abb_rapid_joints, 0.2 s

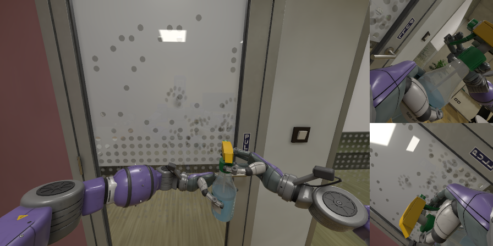R joints 90 61 -70 115 132 1 31, 530 -50 453, 3 100 0, 99 -3 13, 60, tips 15 10 125, 24 82 125, 7 88 125, -10 41 61. L joints 101 31 -94 72 -3 49 156, 522 -56 333, -61 -77 -19, -77 63 -10, 61, tips 15 -11 124, 20 -89 127, 4 -86 125, -13 -88 121. Torso joints 455. Base. Head 10 12. Camera 168 16 645, 96 17 -21, 17 -98 0
T_ROB_R: MoveAbsJ [89.7,60.5,-70.0,115.0,132.3,0.5,31.3], vmax, fine, tool0;
T_ROB_R: g_MoveTo 60.2;
T_ROB_R: Set_thumb [15.0,10.0,124.7];
T_ROB_R: Set_index [23.6,81.9,125.5];
T_ROB_R: Set_middle [7.1,88.4,125.3];
T_ROB_R: Set_ring [-9.8,40.6,61.0];
T_ROB_L: MoveAbsJ [101.4,30.7,-94.0,71.5,-2.6,49.1,156.4], vmax, fine, tool0;
T_ROB_L: g_MoveTo 61.1;
T_ROB_L: Set_thumb [15.5,-11.1,124.0];
T_ROB_L: Set_index [19.9,-88.6,126.7];
T_ROB_L: Set_middle [3.6,-85.8,124.9];
T_ROB_L: Set_ring [-12.9,-87.6,121.1];
Set_torso [455.3];
Set_base [0.0,0.0,0.0];
Set_head [10.0,12.1];

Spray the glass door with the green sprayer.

T_ROB_R: MoveAbsJ [94.3,62.3,-77.8,116.4,134.8,2.8,33.6], vmax, fine, tool0;
T_ROB_R: g_MoveTo 73.8;
T_ROB_R: Set_thumb [16.0,2.0,124.7];
T_ROB_R: Set_index [23.6,92.9,125.5];
T_ROB_R: Set_middle [6.1,94.4,125.3];
T_ROB_R: Set_ring [-9.8,40.6,64.0];
T_ROB_L: MoveAbsJ [99.9,31.6,-95.2,73.7,-1.8,48.6,158.3], vmax, fine, tool0;
T_ROB_L: g_MoveTo 45.7;
T_ROB_L: Set_thumb [17.8,-60.2,108.1];
T_ROB_L: Set_index [20.4,-66.9,126.6];
T_ROB_L: Set_middle [4.6,-65.1,120.1];
T_ROB_L: Set_ring [-12.1,-80.2,120.6];
Set_base [-0.1,-0.2,0.0];
